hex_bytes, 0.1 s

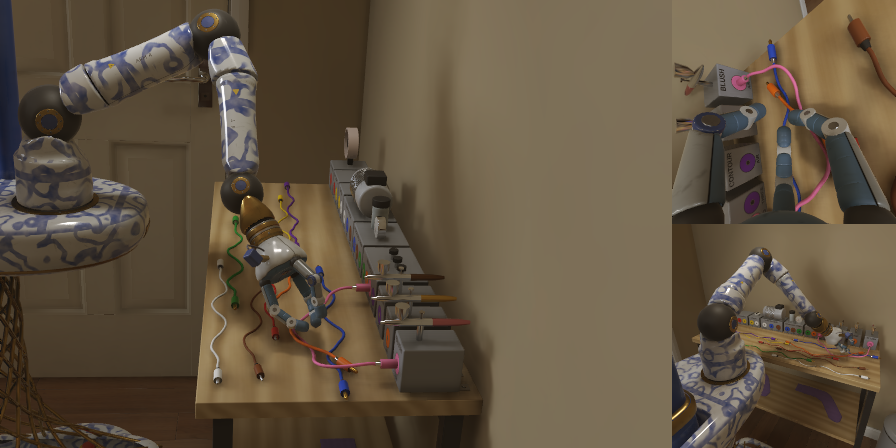R -4 606 1167, 52 65 -55, -44 76 48, 24, tips 0 -32 146, 12 7 147, -12 7 146. Base. Camera 660, 2 35 94, 100 -6 0

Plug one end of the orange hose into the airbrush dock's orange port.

8037BD872800800800D5E800800800800800800800800800800800800
